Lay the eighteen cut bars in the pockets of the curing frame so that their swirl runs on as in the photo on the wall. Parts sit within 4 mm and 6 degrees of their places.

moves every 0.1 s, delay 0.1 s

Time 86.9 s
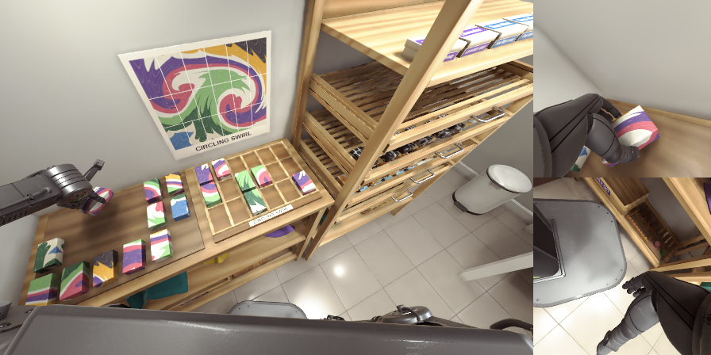C553 R560743238533580450456560567081t513490603i518589604m503590605r489590602l476588586e579623247 L375630327502599515597501477030t513490604i513431605m505463553r492466548l482466543e377554248

L592499520491552504500
L593499519492553505500
L594499517495554505500
L594498515497554505500
L593498512499555503500e514527524
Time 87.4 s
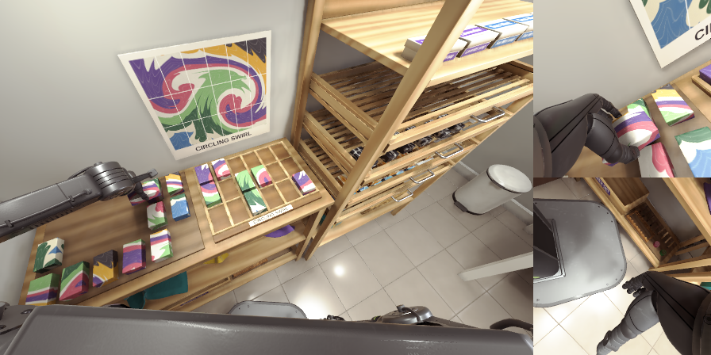C553 R560743238533580450456560567081t513490603i518589604m503590605r489590602l476588586e579623247 L409631335502600501560500420031t513490604i513431605m505462553r491465547l482465543e380565254

L593499510499555501500e516526526
L593499509500555499500e518525528
L593499508500554497500e521525531
L594499506500554495500e525524535
L594498505499553493500e529522539
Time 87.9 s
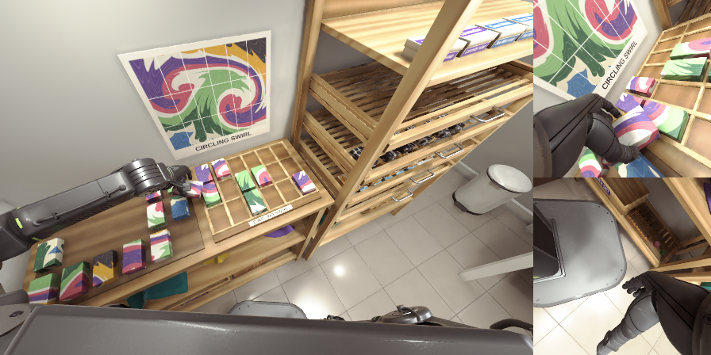C553 R560743238533580450456560567081t513490603i518589604m503590605r489590602l476588586e579623246 L444631339501600499493499400031t513490604i513431605m505462553r491465547l482465543e386576264

L593498504498552492500e534520543
L593498503496550491500e541518548
L593498502495549491500
L594498501493547491500
L595498500493546492500
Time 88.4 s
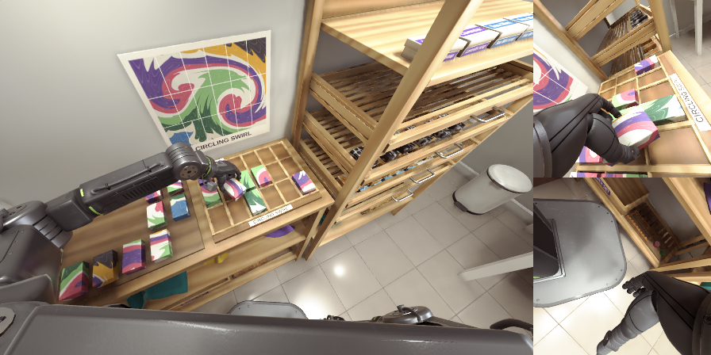C553 R560743238533580450456560567081t513490603i518589604m503590605r489590602l476588586e579623246 L479631341507599490432498426031t513490604i513431605m505462553r491465547l482465543e399584281

L595498499492544493500
L595498498493542495500
L594498497493539496500
L589497496495535497500
L581498495496530498500
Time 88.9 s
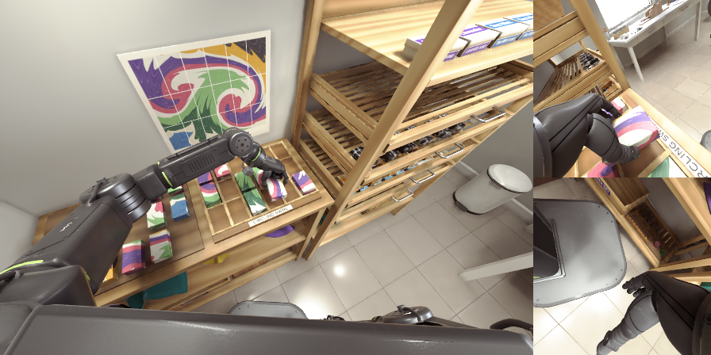C553 R560743238533580450456560567081t513490603i518589604m503590605r489590602l476588586e579623246 L515631342505597476403499475031t513490604i513431605m505462553r491465547l482465543e428588300

L567500495498524499500
L552502495499518499500
L533502497
hold
L506500499501502500500
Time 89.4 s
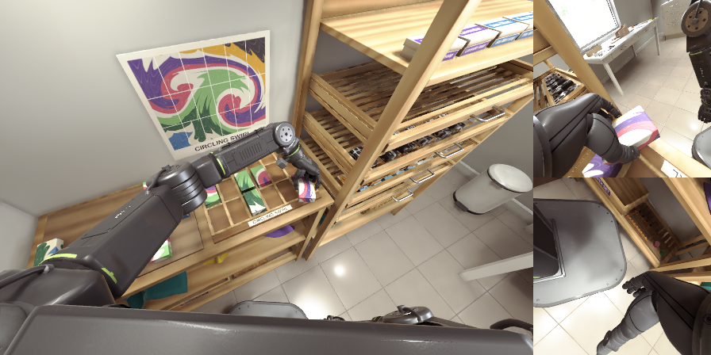C553 R559743238533580450456560567081t513490603i518589604m503590605r489590602l476588586e579623246 L537632341499596472400500502031t513490604i513431605m505462553r491465547l482465543e458585307

hold
hold
hold
B500499501
B503494508
B508484520
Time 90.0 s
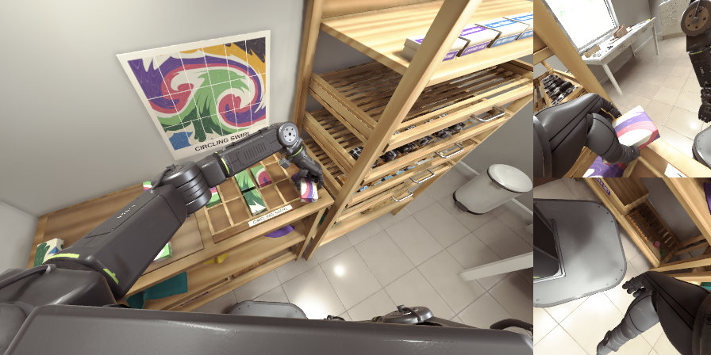C553 R560743238533580450456560567081t513490603i518589604m503590605r489590602l476588586e579623246 L538632341498596472400499504031t513490604i513431605m505462553r491465547l482465543e461585307

B514471535
B520460549
B525452560
B529446568
B531442572
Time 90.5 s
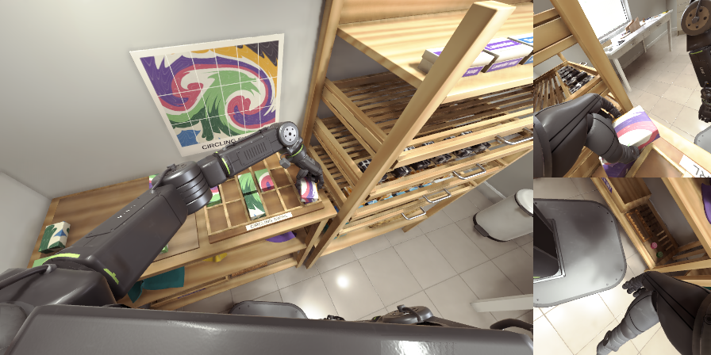C553 R560743239533580450456560567081t513490603i518589604m503590605r489590602l476588586e579623247 L538632341499596473400500504031t513490604i513431605m505462553r491465547l482465543e461585307

B532442573
B530444570
B527448565
B523455556
B519465545
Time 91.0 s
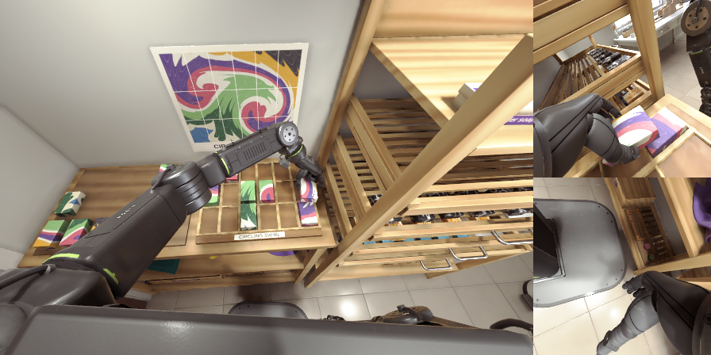C553 R559743238533580449456560567081t513490603i518589604m503590605r489590602l476588586e578623246 L537632341498596472400499503031t513490604i513431605m505462553r491465547l482465543e460585306

B513476531
B506488515
hold
hold
hold
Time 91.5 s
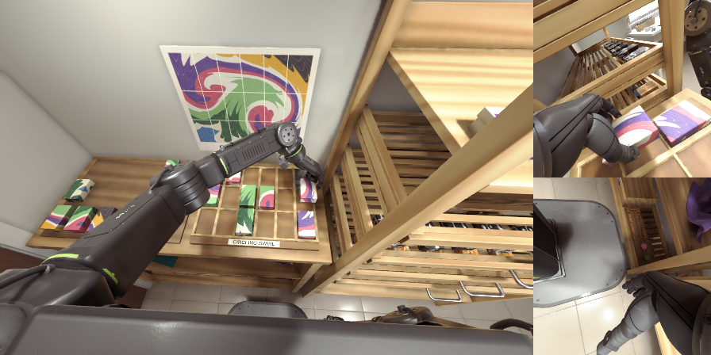C553 R559743237533580449456560567081t513490603i518589604m503590605r489590602l476588586e578623245 L537632340498596472400499503031t513490604i513431605m505462553r491465547l482465543e459585306

hold
hold
L500499500
hold
hold
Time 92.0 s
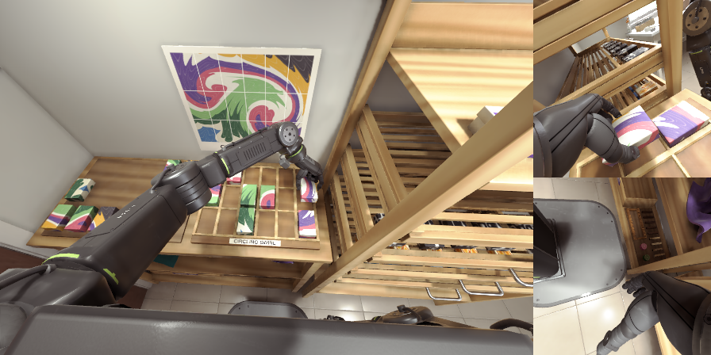C553 R559743238533580450456560567081t513490603i518589604m503590605r489590602l476588586e579623246 L538632341498596472400499503031t513490604i513431605m505462553r491465547l482465543e460585306

hold
hold
L500512499e504500500
L500525500e508502498
L500534500e512505495
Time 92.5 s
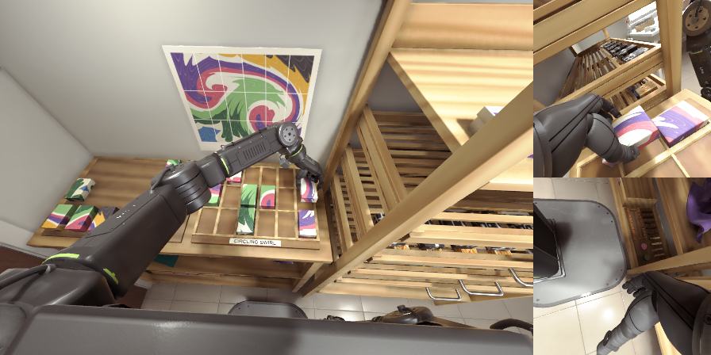C553 R559743238533580450456560567081t513490603i518589604m503590605r489590602l476588586e579623246 L538632341498596472400499504031t513490604i513431605m505462553r491465547l482465543e461585307

L499535499e513506495
L499525499e510504496
L499514499
hold
hold
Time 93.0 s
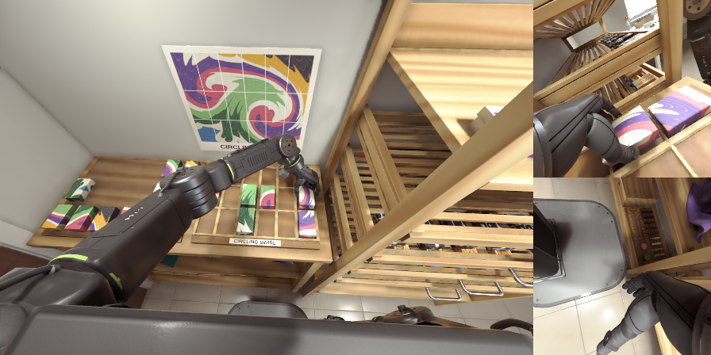C553 R559743238533580450456560567081t513490603i518589604m503590605r489590602l476588586e579623246 L538644341498596472400499504031t513490604i513431605m505462553r491465547l482465543e464586305

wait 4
L498499499
hold
L498499499500500499500
hold
hold
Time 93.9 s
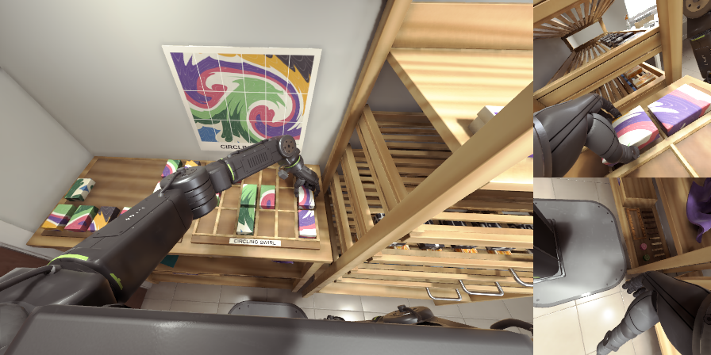C553 R559743238533580450456560567081t513490603i518589604m503590605r489590602l476588586e579623246 L538644341499596472400500503031t513490604i513431605m505462553r491465547l482465543e464586305

hold
L499499498
L499500498
L498501497
L498503498
L498505498
L499506499e503498500
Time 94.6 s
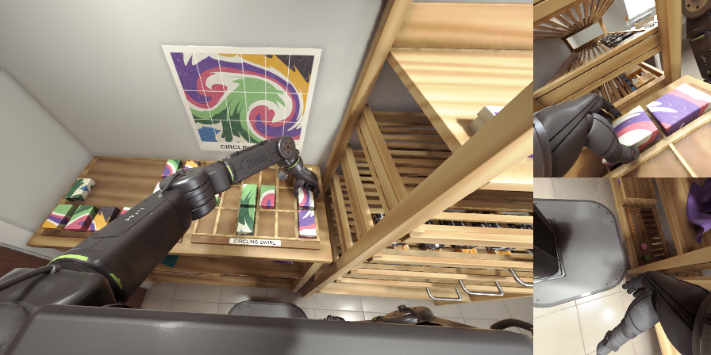C553 R559743238533580450456560567081t513490603i518589604m503590605r489590602l476588586e579623246 L538645341499596472400500504031t513490604i513431605m505462553r491465547l482465543e464587305

L499506499e503497501
L499504499e503496501
hold
hold
L499500499
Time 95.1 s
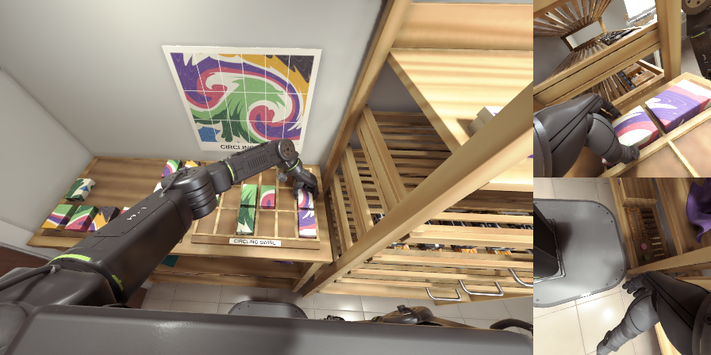C553 R559743238533580450456560567081t513490603i518589604m503590605r489590602l476588586e579623246 L538647340499596472400500503031t513490604i513431605m505462553r491465547l482465543e464586305

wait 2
Li501515498r500499500
Lt501492500i501507500
Lt500501500i501500500r500501500
Li500499500r500501500
Lt500502500i500499500
L497491498500499500500i500499500
L494476498501498500500t500501500i500499500
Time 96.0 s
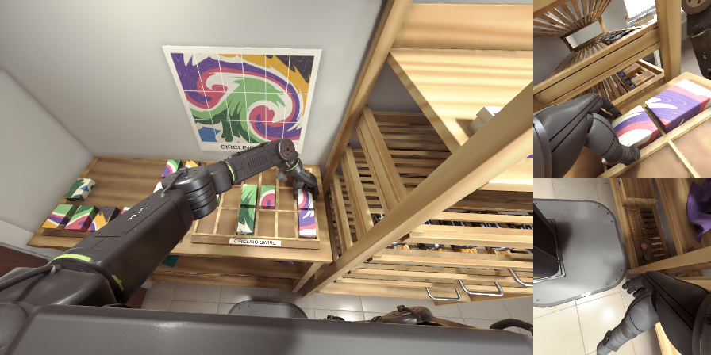C553 R559743238533580450456560567081t513490603i518589604m503590605r489590602l476588586e579623246 L538647341499596472400500504034t513492605i513429605m505462553r492465547l482465542e465586305

L478466499502492500500
L455464500503484500500
L431473499503475500500m500501502r500500501l500501501e402492497
L416483498504468500500m500501505r500502502l500501503e393491485
L408492496504463501500m500502506r500501505l500502505e394489473
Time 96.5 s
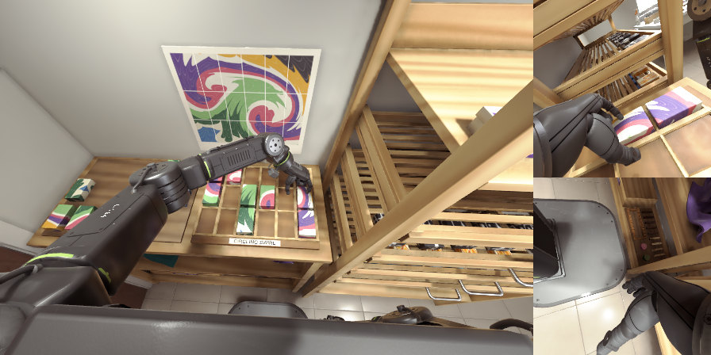C553 R559743238533580450456560567081t513490603i518589604m503590605r489590602l476588586e578623246 L527638341502597476401500490035t513493605i513428605m505462553r492465548l482465543e445585307

L405496495504460501500m500501506l500500503e400488462
L405498494503457501500m500500505r500500503l500500501
L406498494503455502500r500500502l500500501
L407499493503452503500r500500502l500500502
L407499493503451503500
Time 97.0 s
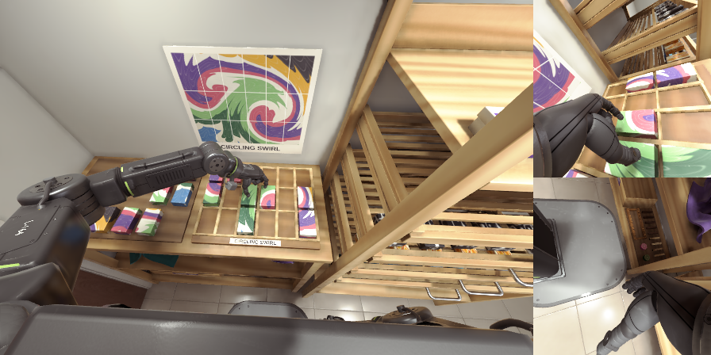C553 R560743238533580450456560567081t513490603i518589604m503590605r489590602l476588586e579623246 L492636340511598485420500441034t513493605i513428605m505463561r492467553l481466547e407580292

L407499493503449504500r500500502
L407499492502448504500l501501502
L407499492502447505500
L407499491501447506500
L407499490500446506500
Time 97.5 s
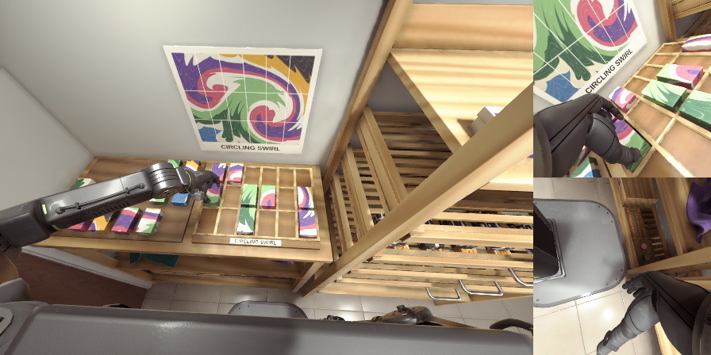C553 R560743238533580450456560567081t513490603i518589604m503590605r489590602l476588586e579623246 L457636337513599496474500403034t513493605i513428605m505463562r492467555l482467550e388575270

L407499489500446506500
L407499488499447506500
L407500487498448506500
L407500486497449506500
L408500485497450505500
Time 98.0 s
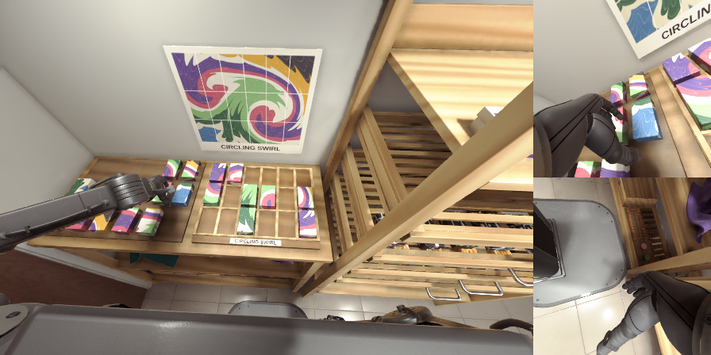C553 R560743238533580450456560567081t513490603i518589604m503590605r489590602l476588586e579623247 L421635333506600503543500409034t513493605i513428605m505463562r492467555l482467550e380566257

L408500484496451505500
L407499483496453504500
L407500482495455504500
L408500482495457503500
L412502482495461502500
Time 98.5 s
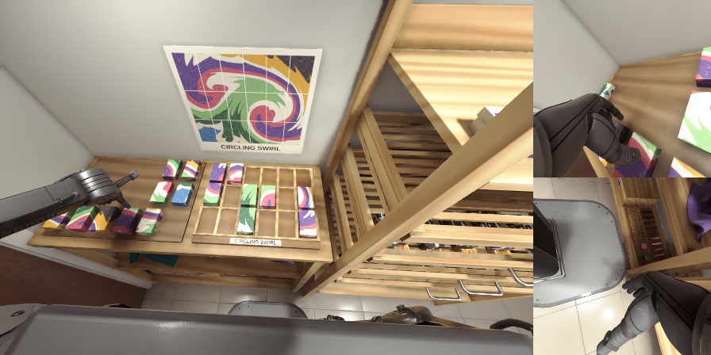C553 R560743238533580450456560567081t513490603i518589604m503590605r489590602l476588586e579623247 L385636327500600500588500452034t513493605i513428605m505463562r492467555l482467550e378560252

L419505483495466502500
L433512485496473501500
L450519488497480501500e504511511
L468520491
L484514495499493500500
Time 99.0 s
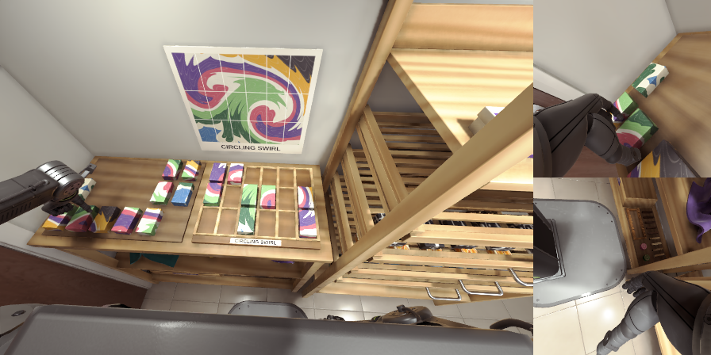C553 R560743238533580450456560567081t513490603i518589604m503590605r489590602l476588586e579623247 L355638321500600494600500493034t513493605i513428605m505463562r492467555l482467550e379561253

hold
hold
hold
hold
hold
hold
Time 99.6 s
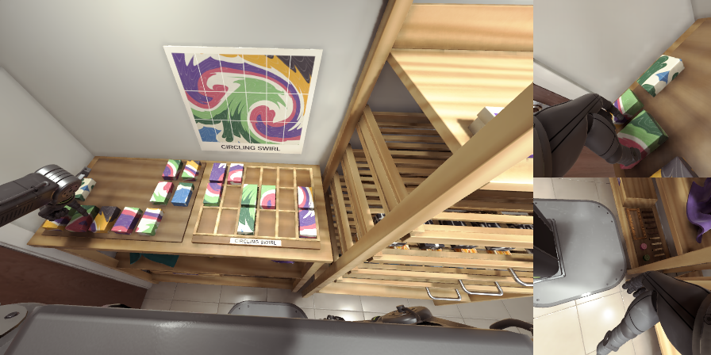C553 R560743238533580450456560567081t513490603i518589604m503590605r489590602l476588586e579623246 L351642320500600493600500499034t513493605i513428605m505463562r492467555l482467550e380562255

L502499499
hold
hold
L502499499
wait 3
L502505499499501501500t500504500i500497500
L503511499i500496500
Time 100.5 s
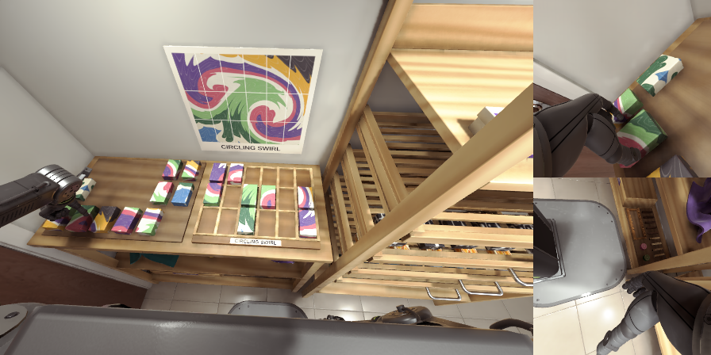C553 R560743238533580450456560567081t513490603i518589604m503590605r489590602l476588586e579623247 L351642320500600493600500499034t513493605i513428605m505463562r492467555l482467550e380562255

L503517499
L502517499t500502500
L502513499
hold
hold
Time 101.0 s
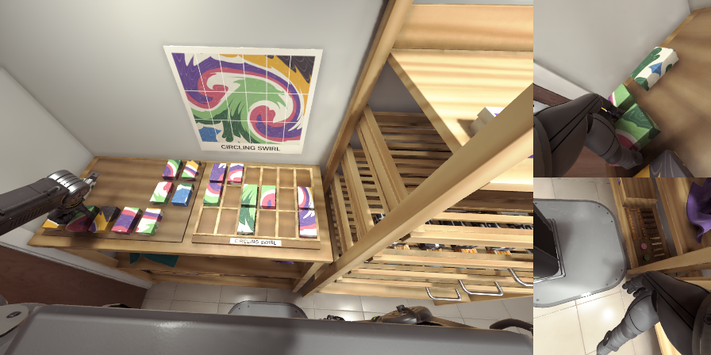C553 R560743238533580450456560567081t513490603i518589604m503590605r489590602l476588586e579623246 L352648320500600492600500499041t513497605i513425605m505463562r492467555l482467550e381566256

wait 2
Lt500498500i500503500
Lt500496500i500505500
Lt500496500i500505500
Lt500496500i500505500
Lt500497500i500505500
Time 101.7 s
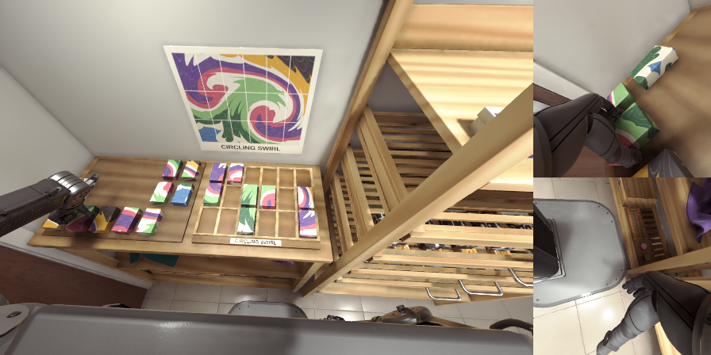C553 R560743238533580450456560567081t513490603i518589604m503590605r489590602l476588586e579623246 L352649320499600492600500499034t513493605i513430605m505463562r492467555l482467550e381566257

Lt500497500i500505500
Lt500501500i500501500
Lt500494500i500506500r500499499l500500499
Lt501488499i501511499m500500497r500500498l500500498
Lt501484498i501515498r500500497
L500497499l501500498
L500484499t500483498i501516497m500500497r500500498l501499498
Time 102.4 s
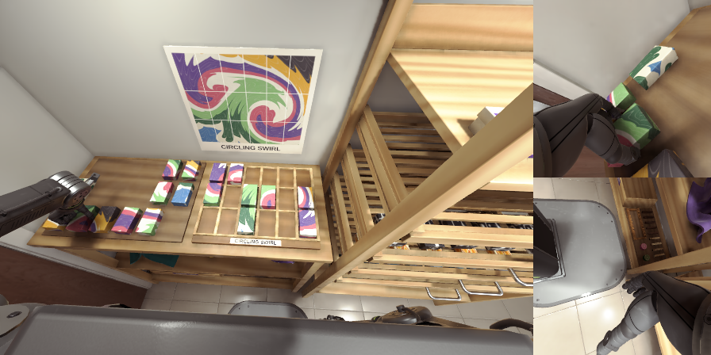C553 R560743238533580450456560567081t513490603i518589604m503590605r489590602l476588586e579623246 L352649320499600492600500498031t513491604i513433605m505463559r492467553l482467548e381566257

L503468500501501500500r500500498
L517456504501508500500m500500497r500500498l500500498
L535453510501518499500t501484498m500500497r500500498l500500498
L555464517500531500500
L568478521500542500500m500500498r500500498l500500498
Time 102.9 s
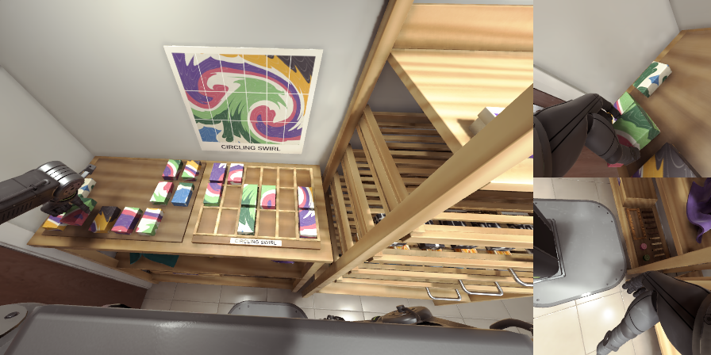C553 R560743238533580450456560567081t513490603i518589604m503590605r489590602l476588586e579623247 L358636322499600493599500488031t513491604i512433605m505463555r492467550l482466545e379560253

L575490523500549500500
L575496522500552499500
L573498520500553499500m500499499r500499499l500499499
L570499518500553499500
L568499516500554500500
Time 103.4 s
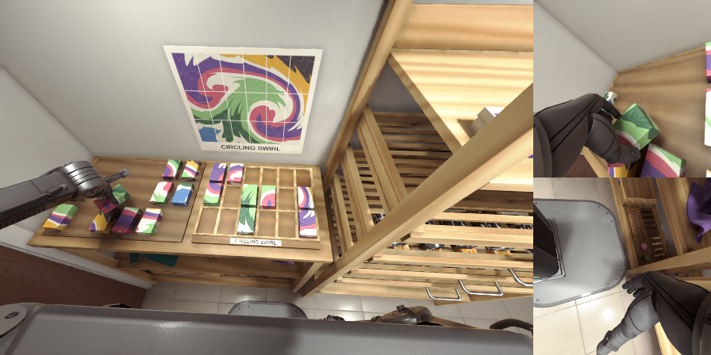C553 R560743238533580450456560567081t513490603i518589604m503590605r489590602l476588586e579623246 L384633331495600495573500431031t513491604i512433605m505463553r492466548l482466543e378558252

L566499515500554500500
L565499513500554499500t500484498r500499499
L564499512501554499500
L563499510501554499500
L563499509501554499500
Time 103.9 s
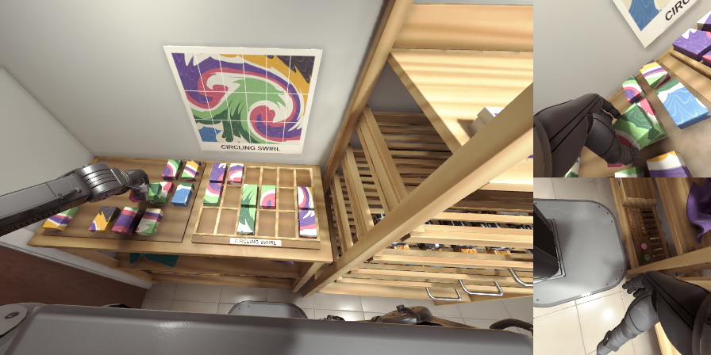C553 R560743238533580450456560567081t513490603i518589604m503590605r489590602l476588586e579623247 L408633337493600498511499401031t512491604i512433605m505462553r492465547l482465543e379560253

L563499508501554499500r499499499l500499500e507511520
L563498508501554499500
L564498507501553499500
L565498506501553499500
L567498505501553499500
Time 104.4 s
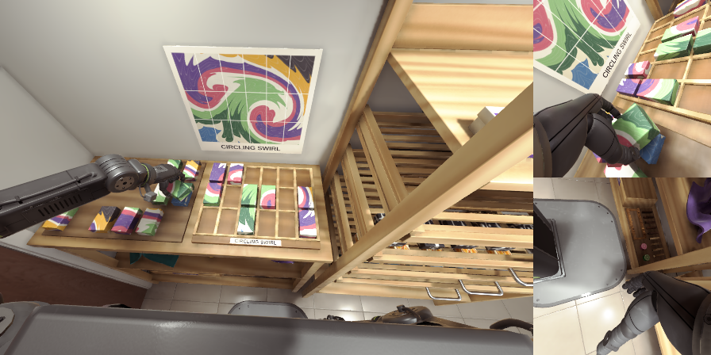C553 R560743238533580450456560567081t513490603i518589604m503590605r489590602l476588586e579623247 L432633340494600503443499418031t512491604i512433605m505462553r491464547l482465543e381565261

L569498504501554499500
L573498502500554499500
L576500501500553499500
L572508500500547499500
L564518500501539499500
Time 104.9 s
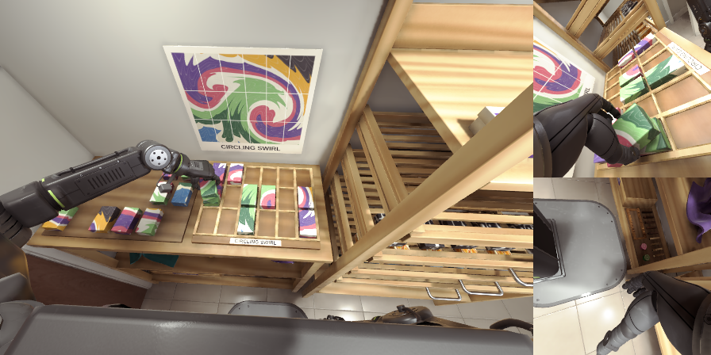C553 R560743238533580450456560567081t513490603i518589604m503590605r489590602l476588586e579623246 L459633343498600506403499474031t512491604i512433605m505462553r491464547l482465543e391573277

L545528499501526500500
L526532498501515500500
L510525498
L503515498
hold
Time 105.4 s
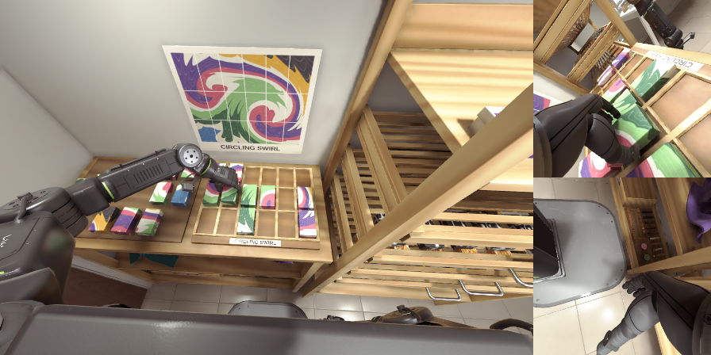C553 R560743238533580450456560567081t513490603i518589604m503590605r489590602l476588586e579623246 L473643343500600507400500504031t512491604i512433605m505462553r491464547l482465543e404582287

hold
hold
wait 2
L500500499
L500502499
L501504499e501499502
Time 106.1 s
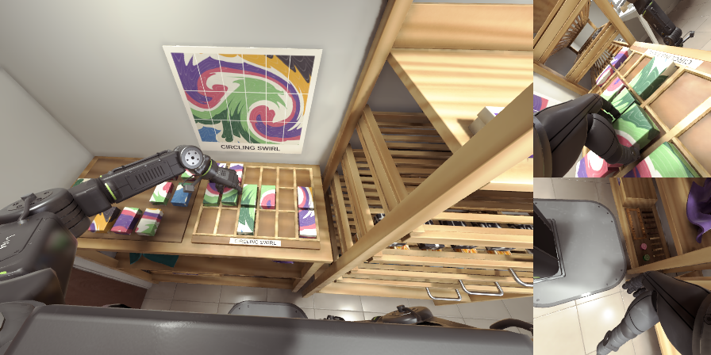C553 R560743238533580450456560567081t513490603i518589604m503590605r489590602l476588586e579623246 L473644343500600507400500504031t512491604i512433605m505462553r491464547l482465543e404583288

L501505499
L501506499
L500506499
L500504499
hold
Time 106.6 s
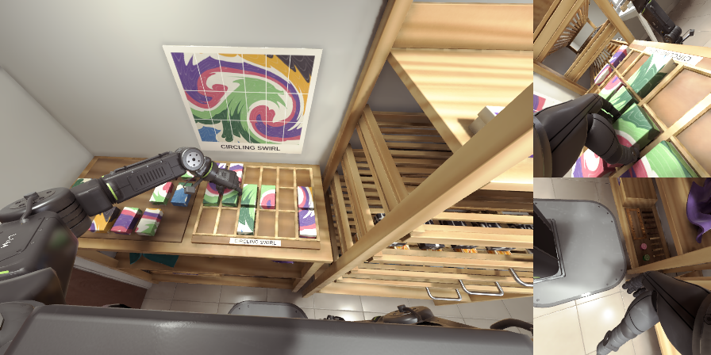C553 R560743238533580450456560567081t513490603i518589604m503590605r489590602l476588586e579623246 L473646343500600507400500504031t512491604i512433605m505462553r491464547l482465543e405583288

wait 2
L501500499
Li502515498
Lt500492500i501507500
Lt501500500i500499500
Lt500501500
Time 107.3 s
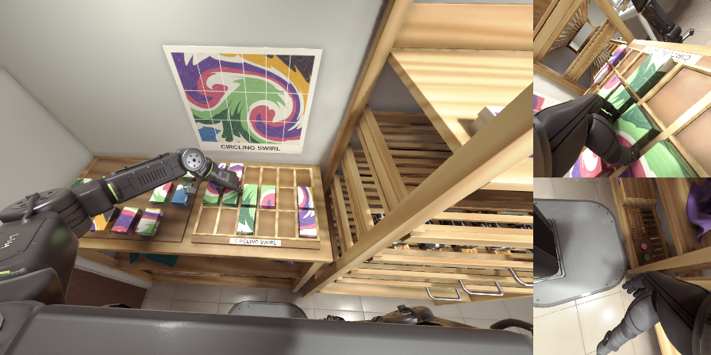C553 R560743238533580450456560567081t513490603i518589604m503590605r489590602l476588586e580623246 L473647343500600507400500504032t512492604i512433605m505462553r491464547l482465543e405583288

Lt500501500i500498500
Lt500502500i500498500
hold
L499490499i500497500
L495475499t500502500
L479465500
L456464501498501500500
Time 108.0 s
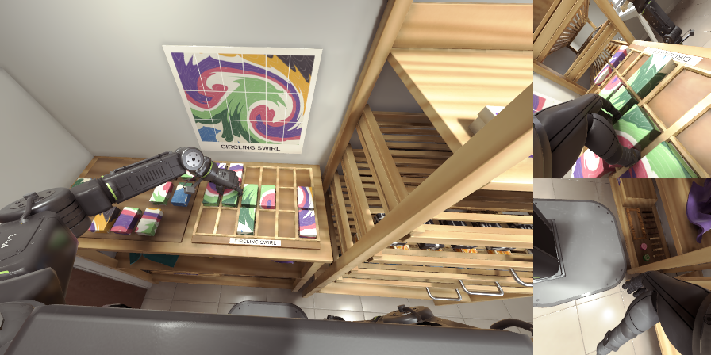C553 R560743238533580450456560567081t513490603i518589604m503590605r489590602l476588586e579623246 L473645343500600507400500504036t512494604i512430605m505462553r491464547l482465543e404583288

L433474502497501500500t500500499m500500501r500501501l500501501
L418485503496502500500t500498500m500501504l500500502
L413495504495502500500m500502506r500500504l500501503e479485482
L416502503495502500500m500501506r500501503l501502505
L430509503m500500505r500501506
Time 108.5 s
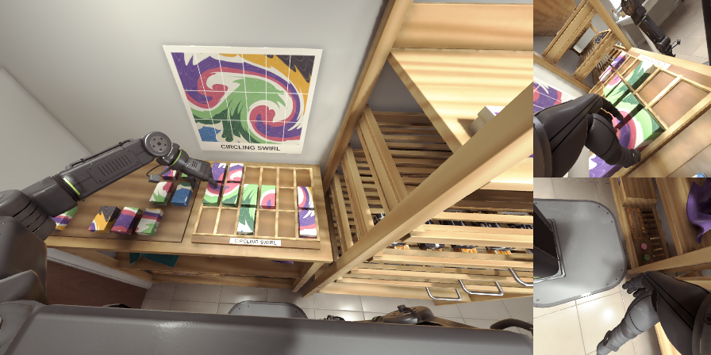C553 R560743238533580450456560567081t513490603i518589604m503590605r489590602l476588586e580623246 L449636344500600504400500505035t512494604i512429605m505463557r491465548l481465545e395576281

L448518501l500500502
L468520500498500501500m500500502r500500504l500500501
L483514499l500500501
hold
hold
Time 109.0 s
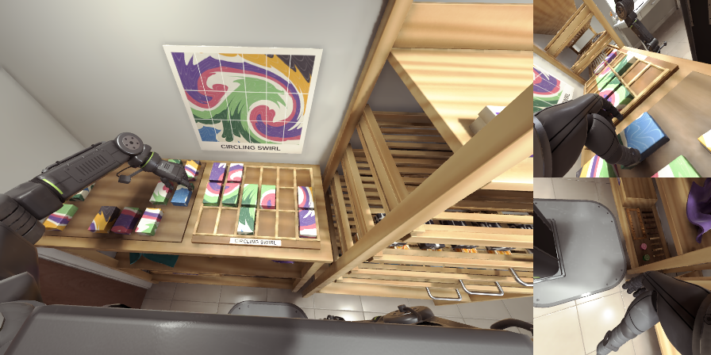C553 R560743238533580450456560567081t513490603i518589604m503590605r489590602l476588586e580623246 L429641344501600500400501506034t512493604i512429605m505464562r491466555l482467549e394576279

Ll501500501
L501500499
Li500499500
L501503499t500504500i500495500
L502509499501501500500
L502515499
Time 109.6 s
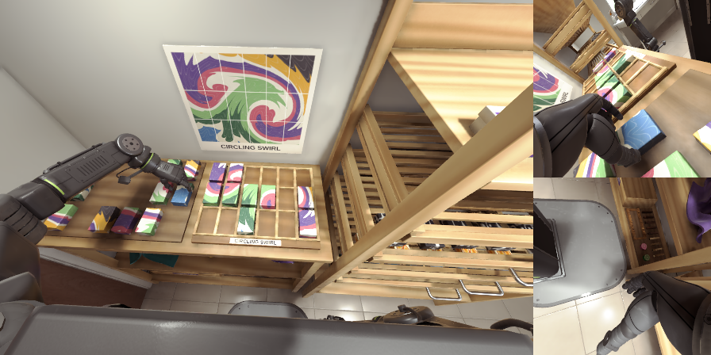C553 R560743238533580450456560567081t513490603i518589604m503590605r489590602l476588586e580623246 L429642344500600500400500506037t512495605i512426605m505464562r491466555l482467550e394576279

L501518499
L500515499
L501510499
hold
L501501499
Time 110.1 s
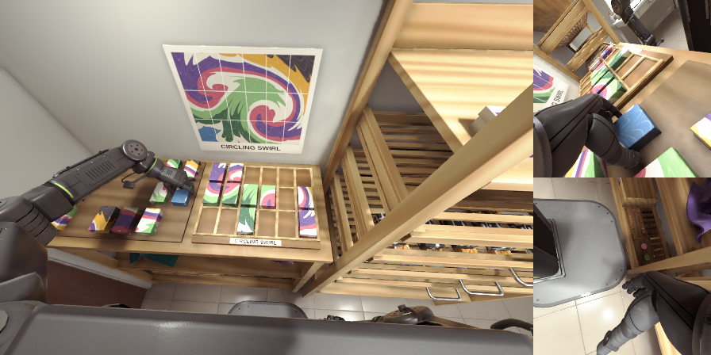C553 R560743238533580450456560567081t513490603i518589604m503590605r489590602l476588586e580623246 L429648344500600500400500507040t512497604i512424605m505464562r491466555l482467550e396579280

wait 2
Lt500497500i500503500
Lt500495500i500505500
hold
Lt500496500i500505500
Lt500497500i500505500
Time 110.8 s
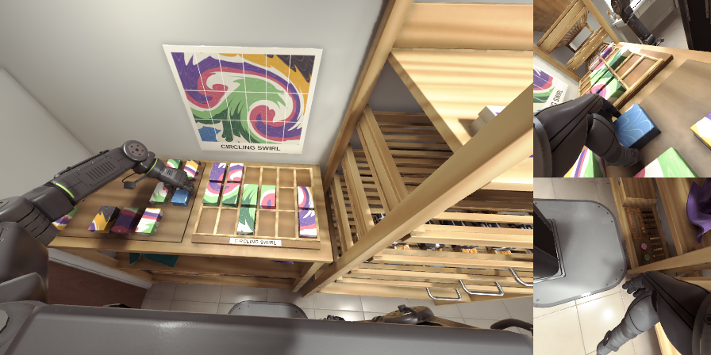C553 R560743238533580450456560567081t513490603i518589604m503590605r489590602l476588586e580623246 L429648344500600500400500507033t512492604i512430605m505464562r491466555l482467550e396579280

Lt500497500i500505500
Lt501498500i501503500
Lt501492500i501509500m500500498r500500498l500500498
Lt501486499i501514499m500500497
Lt501485498i501514498r500500497
L500495499t501483498i502516498m500500497l501500498
L500480499r500500498
L504464495500499500500m500500497r500500498l501500498
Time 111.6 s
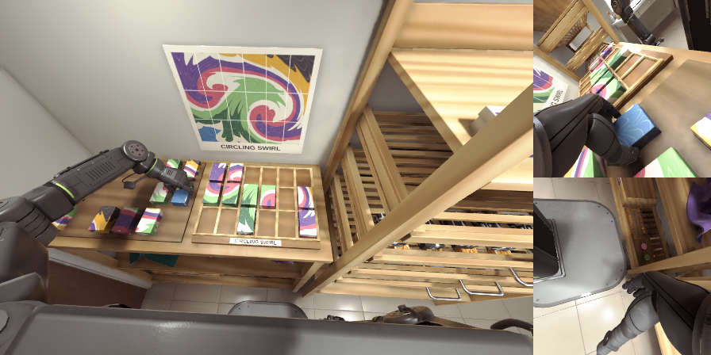C553 R560743238533580450456560567081t513490603i518589604m503590605r489590602l476588586e580623246 L429648344500600500400500507030t513491605i513432606m505464559r491466553l482467548e396579280

L517454483i501516497r500500498l500500498
L533455468e478476480
L550467453500499500500m500500498r500500498l500500498
L560483443499498500500
L562502442
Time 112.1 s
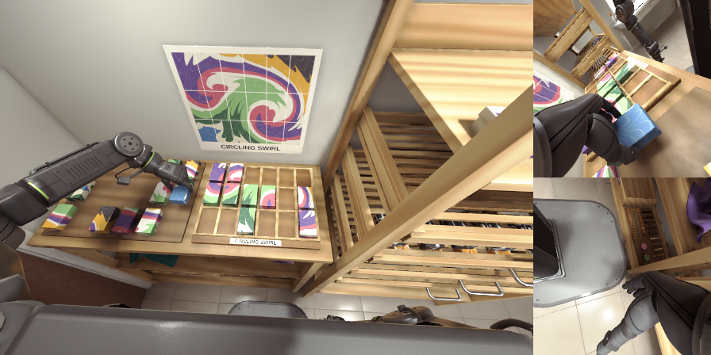C553 R560743238533580450456560567081t513490603i518589604m503590605r489590602l476588586e580623246 L436634337499600501400499506030t513491605i513433605m505464556r492466550l482467545e389572274

L555517448499498499500m500499498r500499498l500499499
L539529463
L523533478
L510526490
hold
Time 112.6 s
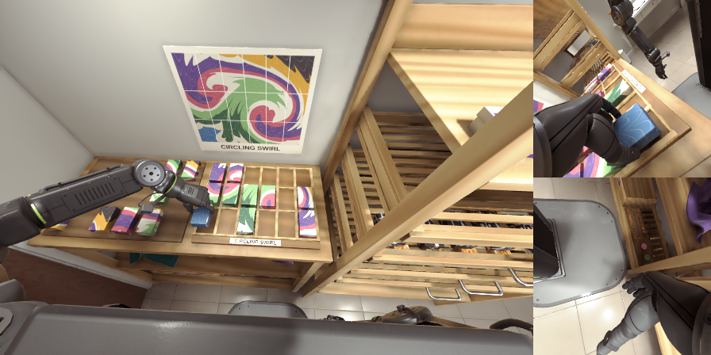C553 R560743238533580450456560567081t513490603i518589604m503590605r489590602l476588586e579623247 L455640321499600500400499503031t513491605i513433605m505463553r492465548l482466543e387574270

hold
L501501498
hold
hold
L501500499
L502501500
